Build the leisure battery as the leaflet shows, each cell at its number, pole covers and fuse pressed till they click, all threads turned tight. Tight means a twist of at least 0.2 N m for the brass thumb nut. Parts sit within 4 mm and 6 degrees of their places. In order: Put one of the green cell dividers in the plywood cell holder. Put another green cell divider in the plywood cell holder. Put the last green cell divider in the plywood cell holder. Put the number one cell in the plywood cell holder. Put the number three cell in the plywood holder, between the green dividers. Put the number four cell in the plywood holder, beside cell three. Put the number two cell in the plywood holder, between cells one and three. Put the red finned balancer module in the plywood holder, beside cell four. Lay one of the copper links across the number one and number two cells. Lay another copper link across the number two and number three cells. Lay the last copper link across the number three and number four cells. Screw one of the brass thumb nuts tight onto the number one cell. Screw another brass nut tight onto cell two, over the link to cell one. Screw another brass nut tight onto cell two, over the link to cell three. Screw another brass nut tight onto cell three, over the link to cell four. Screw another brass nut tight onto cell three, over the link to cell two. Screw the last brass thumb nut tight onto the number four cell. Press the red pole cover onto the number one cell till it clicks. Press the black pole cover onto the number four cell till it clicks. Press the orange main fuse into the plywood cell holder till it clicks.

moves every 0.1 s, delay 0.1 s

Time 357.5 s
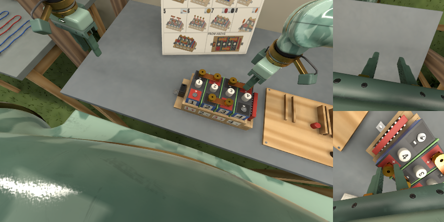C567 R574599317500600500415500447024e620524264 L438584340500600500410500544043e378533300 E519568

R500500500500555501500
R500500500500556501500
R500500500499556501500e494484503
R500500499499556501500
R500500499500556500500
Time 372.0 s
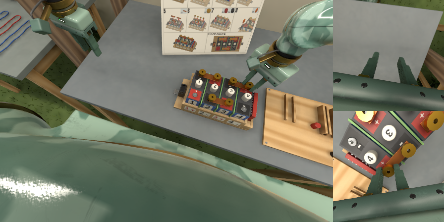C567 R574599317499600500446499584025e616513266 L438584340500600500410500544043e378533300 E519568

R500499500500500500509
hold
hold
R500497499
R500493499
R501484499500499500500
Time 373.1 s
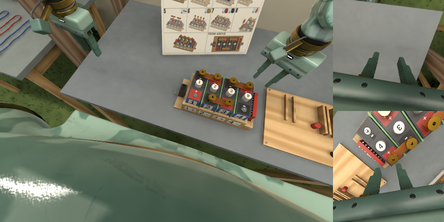C567 R580588314499600500431499572034e620509258 L438584340500600500410500544043e379533300 E519568

R551504478500454500503
R552509477500453499500
R551512477500453499500
R550515478500454499500e512519464
R551517479500454499500e508517468
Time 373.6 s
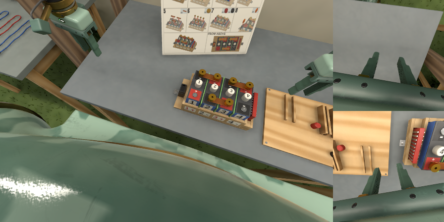C567 R606590303499600501400499498037e633521237 L438584340500600500410500544043e378533300 E519568

R550519479500454499500
R549521479500455499500
R547522480500457499500
R543522482500461499500
R536523484500467500500
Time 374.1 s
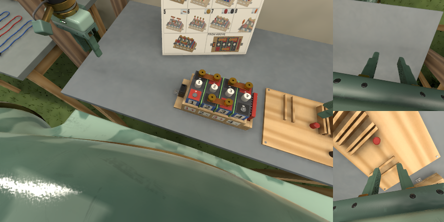C567 R633601292500600500435500424037e636531221 L438584340500600500410500544043e379534301 E519568

R525521489500476500500
R513516495501487499500
R505509498501495499500
R501503499
hold
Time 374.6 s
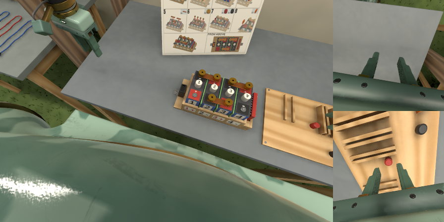C567 R645611287500600500466500406037e636534218 L438584340500600500410500544043e379534300 E519568

R499500500
hold
hold
R500504500
R499509500
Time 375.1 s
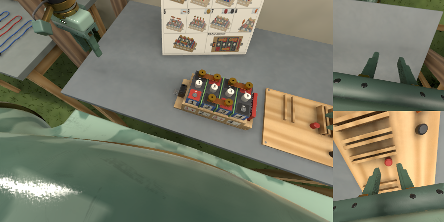C567 R645611287500600500466500406037e636534218 L438584340500600500410500544043e379534300 E519568

R499516500499499500500
R499521501
R500522500
R500518500
R500511500
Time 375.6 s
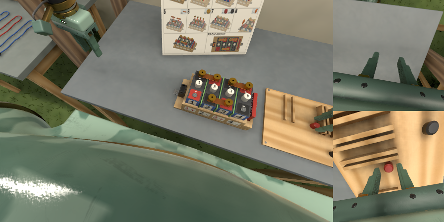C567 R644621287500600499467499406037e636537221 L438584340500600500410500544043e379534300 E519568

R500506500
R500502500
hold
hold
R500500499500500500463
hold
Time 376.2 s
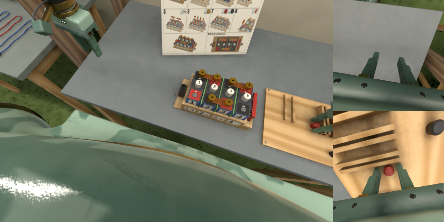C567 R644623287500600500467500406037e636538222 L438584340500600500410500544043e379534300 E519568

hold
R500499500
hold
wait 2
R500494500
R499488500
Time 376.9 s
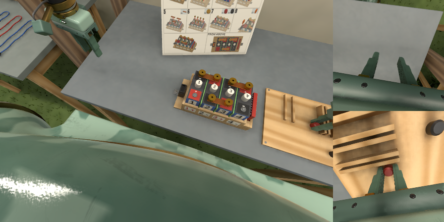C567 R644623287500600499467499406020e636538222 L438584340500600500410500544043e379534300 E519568

R498478500
R495469500e501488492
R483465502
R469466505
R457471508
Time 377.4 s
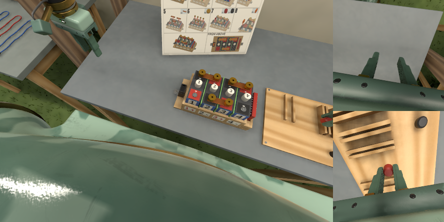C567 R639609288500600500467500406020e636533219 L438584340500600500410500544043e378533300 E519568

R449475510
R446477510
R445478510
R444478510e497485525
R444479511e494482532
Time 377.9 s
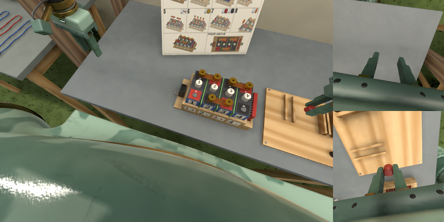C567 R612596293500600500467500406020e636529225 L438584340500600500410500544043e379533300 E519568

R444480511500501500500
R443482510
R443483510
R443485511
R441489511
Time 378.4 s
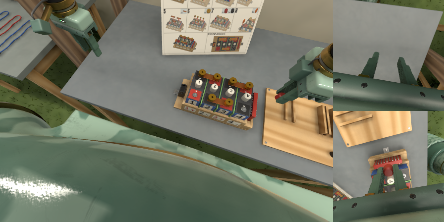C567 R582586299501600500466500406020e630520244 L438584340500600500410500544043e379533300 E519568

R441492511
R441495511
R441498511
R440500512
R441501512
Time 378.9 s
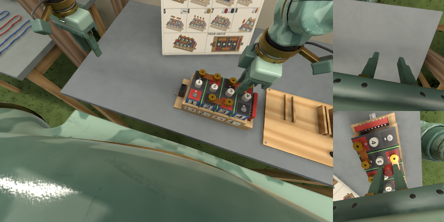C567 R551583305501600500466500406020e614512268 L438584340500600500410500544043e379533300 E519568

R445505511
R451510509
R467519506
R482525503
R494522501
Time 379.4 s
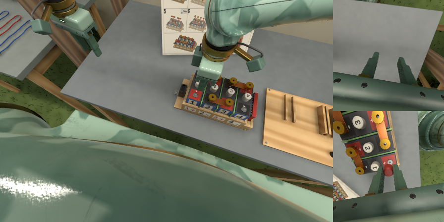C567 R528589310501600499466500406020e593513284 L438584340500600500410500544043e379533300 E519568

R499514500
R500506500
hold
hold
R499502499
R498506499
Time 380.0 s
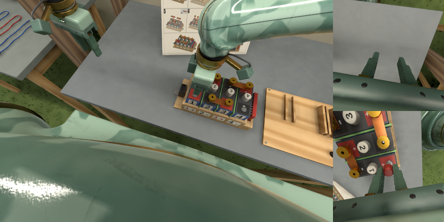C567 R527594310500600500466500406020e591517286 L438584340500600500410500544043e379533300 E519568

R498509499
R499509499
R500509499
R500508499
R500506500
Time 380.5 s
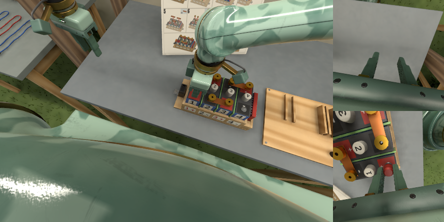C567 R526598310500600500466500406020e591520287 L438584340500600500410500544043e379533300 E519568

R500504500
hold
hold
R500503500
R500505500
R500508500
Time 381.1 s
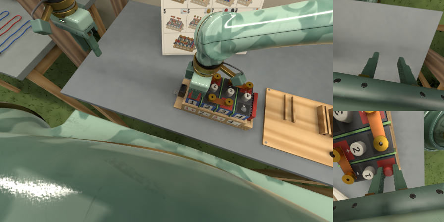C567 R526600310500600500466500406020e590522288 L438584340500600500410500544043e379533301 E519568

R500509500
R500509500
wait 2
R500504500
R500499500
R500498500
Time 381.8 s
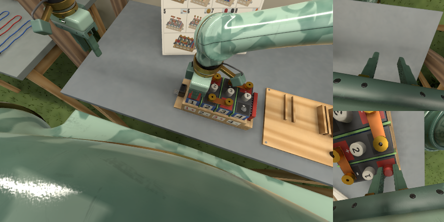C567 R526600310500600500466500406020e590522288 L438584340500600500410500544043e379533301 E519568

hold
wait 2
E498500
E481500
E452500
E418500
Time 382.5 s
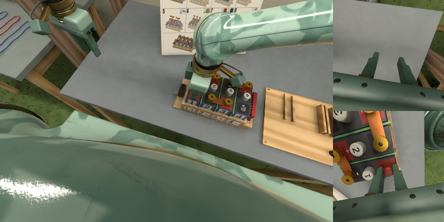C567 R525600310500600500468500405020e590522289 L437584339500600500409500543043e377533298 E518568

E393500
E384500
E394500
E423500
hold
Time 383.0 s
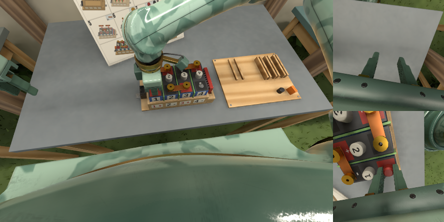C567 R486600313500600500518500402020e553522326 L395584295500600500400500493043e363533230 E489568

hold
hold
hold
hold
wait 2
R500498500500500501513
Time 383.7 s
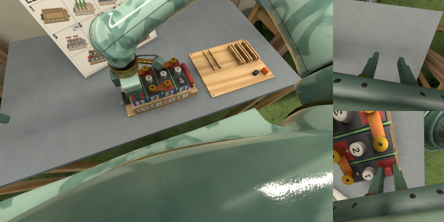C567 R475600310500600500533500406020e539522333 L388584278500600500402500478043e366533210 E480568

hold
hold
hold
R500497499
R500492499
R502484500
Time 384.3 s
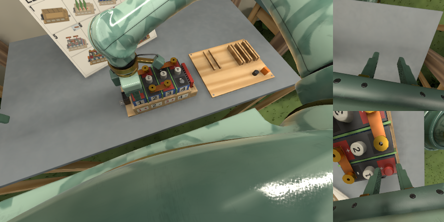C567 R475599310499600500533500405033e540521333 L388584278500600500402500478043e366533210 E480568

R505473501
R515470504
R531476510
R545485515
R553492517
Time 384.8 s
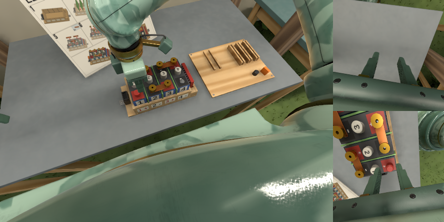C567 R482587312499600500533500406033e549513333 L388584278500600500402500478043e366533210 E480568

R557496517500500499500
R557497518
R558499518500500499503
R559501518
R558503518
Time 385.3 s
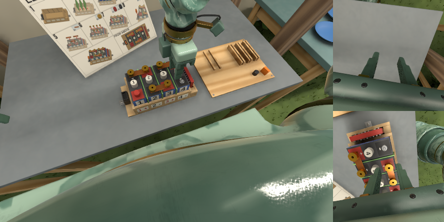C567 R511585321499600500533500406036e581514330 L388584278500600500402500478043e366533210 E480568

R558506518
R558509518
R558511518
R557513518
R557514518
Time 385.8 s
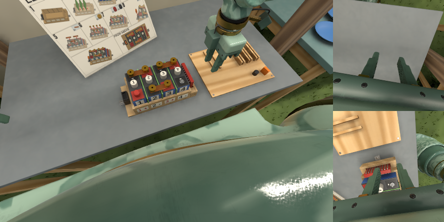C567 R541588331499600500533500406036e611523314 L388584278500600500402500478043e366533210 E480568

R557515518
R557515518
R556516518
R556517518
R556518517
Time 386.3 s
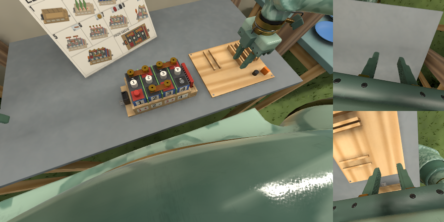C567 R571596341499600500533500406036e627532295 L388584278500600500402500478043e366533210 E480568

R556518517
R552519516
R546521514
R533519510
R518516505
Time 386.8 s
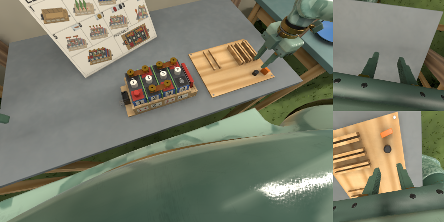C567 R598606349499600500533500406036e631535286 L388584278500600500402500478043e366533210 E480568

R507511501
hold
hold
hold
R500504500500499500500
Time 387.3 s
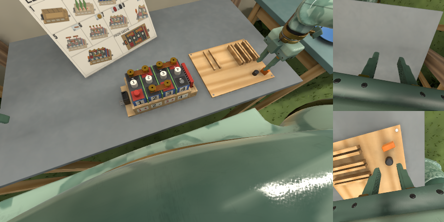C567 R603610350500600500533500406036e631535286 L388584278500600500402500478043e366533210 E480568

R500509500
R500516499
R501521498
R501522499
R500519499
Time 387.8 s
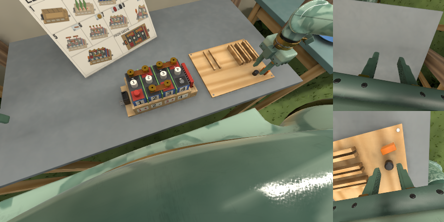C567 R603618350500600500534500406036e630535288 L388584278500600500402500478043e366533210 E480568

R500512500
R500506500
R500502500
hold
hold
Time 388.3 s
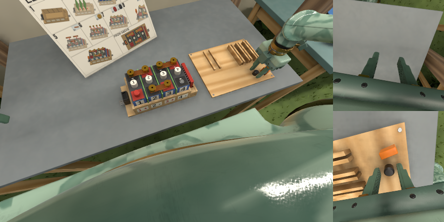C567 R603623350500600500534500406036e629536290 L388584278500600500402500478043e366533210 E480568

R500499499500500500463
hold
hold
R500500500
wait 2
R500495500
R500488500
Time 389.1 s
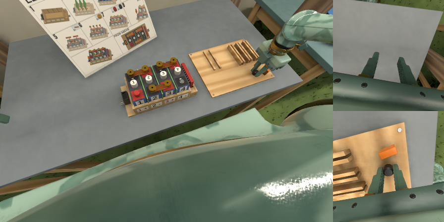C567 R603623350500600500534500406021e629536290 L388584278500600500402500478043e366533210 E480568

R497478499
R492469497
R479467493
R467469490
R457472487
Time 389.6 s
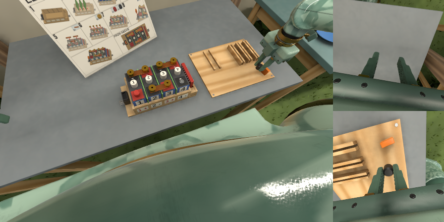C567 R599611349500600500534500406021e630535287 L388584278500600500402500478043e366533210 E480568

R452475486
R450476485
R449477484
R449479484
R448480485e482490531
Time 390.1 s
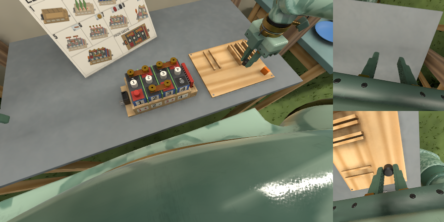C567 R574597341500600500534500406021e627533293 L388584278500600500402500478043e366533210 E480568

R447481485e477485535
R447483484
R447485484
R446486484
R446488483
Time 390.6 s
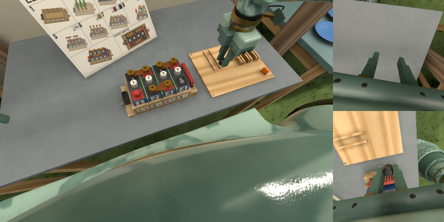C567 R546588333501600500534500406021e614526311 L388584278500600500402500478043e366533210 E480568

R446490484
R449495485
R454501487
R469513491
R484522495
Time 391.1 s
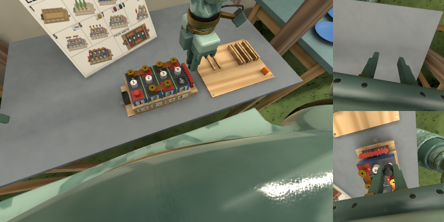C567 R519584325501600500534500406021e590519328 L388584278500600500402500478043e366533210 E480568

R495521498
R499514500
R500506500
hold
hold
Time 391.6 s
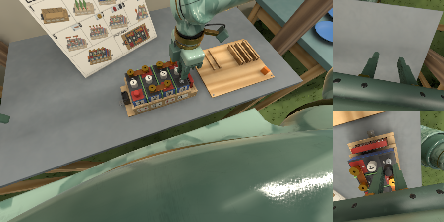C567 R514592324500600500534500406021e585524330 L388584278500600500402500478043e366533210 E480568

hold
R501502499
R501505499
R502509499
R502510500501500500500
R501510500
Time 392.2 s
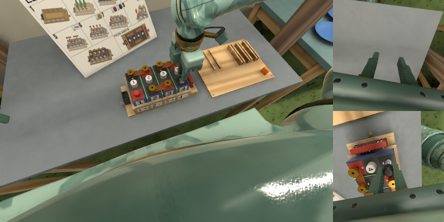C567 R515595324500600500534500406021e585525330 L388584278500600500402500478043e366533210 E480568

R501508499
R501507499
R500506500
R500505500
R500504499
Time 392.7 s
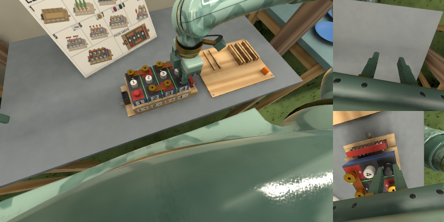C567 R515599324500600501534501406021e585528331 L388584278500600500402500478043e366533210 E480568

hold
hold
R500503500
R500505500
R501507500
R501509500
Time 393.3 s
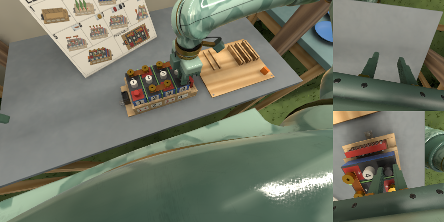C567 R515600324500600501534501406021e585529331 L388584278500600500402500478043e366533210 E480568

R501509500
hold
hold
R500504500
R500499500
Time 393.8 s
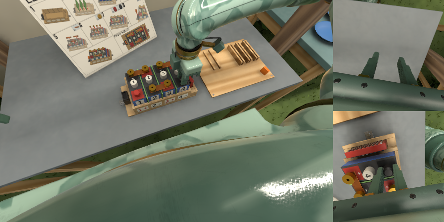C567 R515600324500600501534501406021e585529331 L388584278500600500402500478043e366533210 E480568

hold
R500498499
hold
hold
R500498499500500500513
hold
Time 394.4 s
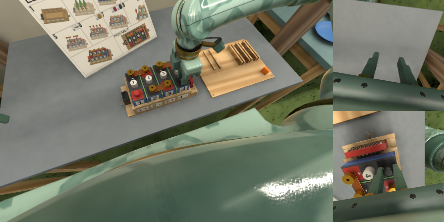C567 R515600324500600501534501406021e585529331 L388584278500600500402500478043e366533209 E480568

hold
R501500500
R501498500
R501493500
R501484500
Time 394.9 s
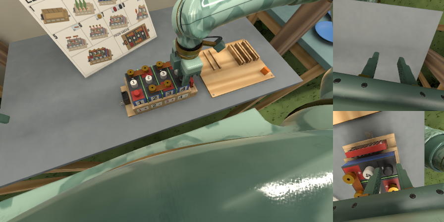C567 R515599324500600501534501406034e585528331 L388584278500600500402500478043e366533210 E480568

R503474501
R513472503
R528478507500499499500
R542487511499497499503
R550495514499497500500
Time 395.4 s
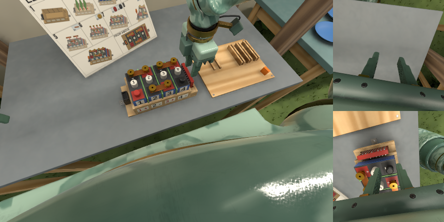C567 R523588326500600501535501406034e593522327 L388584278500600500402500478043e366533210 E480568

R554501515500497500500
R555504515500497499500
R555505515500497499500
R555506515500497499500
R555508515500497499504
